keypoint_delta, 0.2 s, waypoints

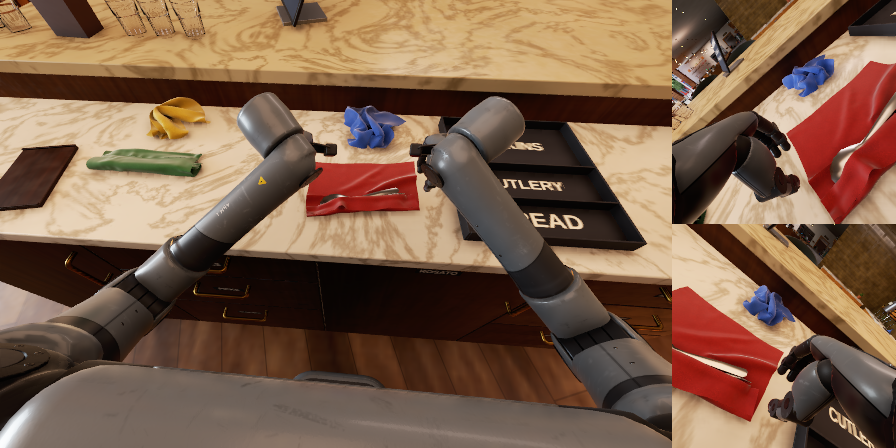R 201 434 421, 0 100 -2, 7 2 100, 37, tips 17 20 123, 26 74 124, 6 74 125, -15 74 121. L -72 436 437, 0 100 0, -7 0 -100, 37, tips 17 -20 124, 26 -74 125, 6 -74 125, -15 -74 121. Base. Head 5 56. Camera 510, 0 83 56, 100 0 0

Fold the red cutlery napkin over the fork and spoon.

R500500500499500495500500504t500500500i500501500m500500500r500500500 L500500500500500494501500506t500508501i501491502m500508497r500505498 B500500500
